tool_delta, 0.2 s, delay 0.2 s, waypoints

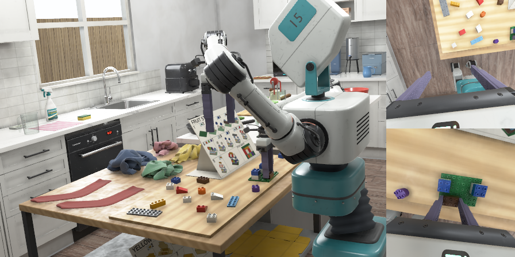R 277 619 1906, 1 100 0, 48 -1 88, 46. L 65 286 1425, 0 100 0, 53 0 85, 128. Base. Camera 657, -2 20 98, 100 8 0

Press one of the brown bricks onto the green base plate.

R500500517500500500489 L501500500500500500500 B500500500
